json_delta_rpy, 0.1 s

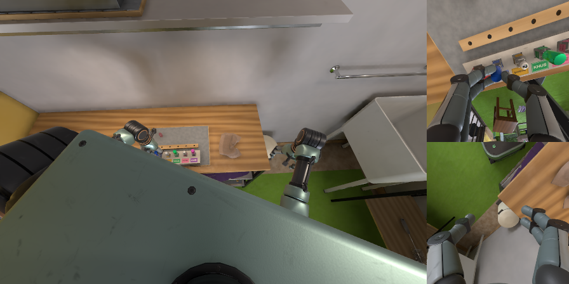R 453 -206 163, 0 0 -100, 32 95 0, 80, tips 0 -49 146, 12 48 146, -12 48 146. L 271 428 104, 0 0 -100, 9 -100 0, 8, tips 0 13 145, 12 -11 146, -12 -13 147. Base. Head 22 64. Camera 108 24 865, 40 16 -90, 37 -93 0

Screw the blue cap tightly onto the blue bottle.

{"right": {"grip": 0.64}, "left": {"position": {"x": -0.3, "y": -0.1, "z": 0.2}, "rotation": {"roll": 0.0, "pitch": 0.0, "yaw": -12.2}, "grip": 0.00}}
